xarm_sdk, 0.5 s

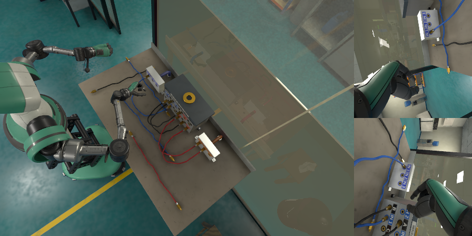R 576 -89 181, 67 -44 -60, 56 83 1, 7, tips 15 31 124, 15 62 126, 6 44 74, -10 40 66, -22 39 59. L 523 259 267, 49 65 -58, -80 60 0, 7, tips 15 -31 125, 16 -62 125, 6 -43 74, -10 -40 66, -21 -39 59. Base. Camera 299 -665 1354, 28 24 -93, 81 -58 9
right.set_servo_cartesian([576.0, -89.2, 181.1, 179.3, 53.3, 145.7])
right.set_gripper_position(58)
right.move_thumb(15.1, 31.3, 124.5)
right.move_index(15.2, 62.2, 125.6)
right.move_middle(6.4, 43.6, 74.1)
right.move_ring(-10.1, 40.2, 66.2)
right.move_little(-21.7, 39.1, 59.5)
left.set_servo_cartesian([523.3, 259.0, 267.4, 179.8, 54.2, -127.2])
left.set_gripper_position(58)
left.move_thumb(14.9, -31.4, 124.7)
left.move_index(15.5, -62.5, 125.2)
left.move_middle(6.0, -43.5, 74.3)
left.move_ring(-10.0, -40.2, 65.8)
left.move_little(-21.5, -39.1, 59.5)
base.move(0.0, 0.0, 0.0)

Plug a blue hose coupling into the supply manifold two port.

right.set_servo_cartesian([576.6, -81.0, 177.2, 179.7, 53.6, 130.0])
right.set_gripper_position(60)
right.move_thumb(15.3, 31.8, 124.5)
right.move_index(15.4, 61.8, 125.6)
right.move_middle(6.4, 43.3, 73.4)
right.move_ring(-10.1, 40.0, 65.7)
right.move_little(-20.7, 38.8, 58.7)
left.set_servo_cartesian([579.0, 268.9, 212.0, 180.3, 54.3, -112.8])
left.set_gripper_position(63)
left.move_thumb(14.9, -31.2, 124.0)
left.move_index(15.4, -61.9, 124.9)
left.move_middle(6.0, -43.6, 74.5)
left.move_ring(-10.1, -40.3, 65.0)
left.move_little(-20.8, -39.4, 58.8)
base.move(0.0, -0.2, 0.0)
